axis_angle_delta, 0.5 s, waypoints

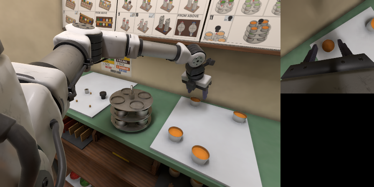R 905 -94 74, 49 -19 -85, -35 -94 1, 66. Camera 274 -114 364, 78 40 -48, 48 -88 5

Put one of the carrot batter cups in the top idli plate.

position: 0.2 0.0 -3.2; rotation: -0.29 -0.95 -0.10 0.2
